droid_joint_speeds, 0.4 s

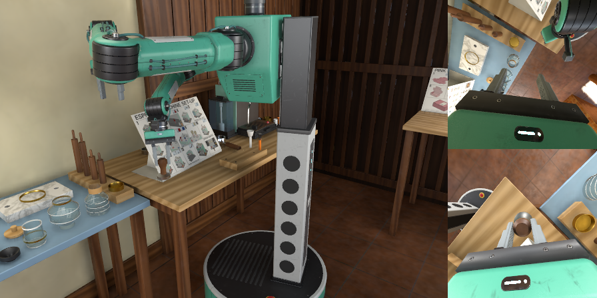R joints 72 -15 -107 85 -100 62 156, 334 273 122, -16 21 -96, 81 59 0, 35. L joints 94 74 -83 124 96 -97 -39, 454 362 388, 1 0 -100, -100 -1 -1, 64. Torso joints 716. Base. Camera -339 1318 628, 35 -87 -35, -93 -37 -2

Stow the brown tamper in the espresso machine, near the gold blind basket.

[0.33, 0.25, 0.31, 0.43, 0.23, 0.25, 0.09, 1.00, 0.00, 0.00, 0.00, 0.00, 0.00, 0.00, 0.00, 0.41, 0.000, 0.000, 0.000, 0.000]
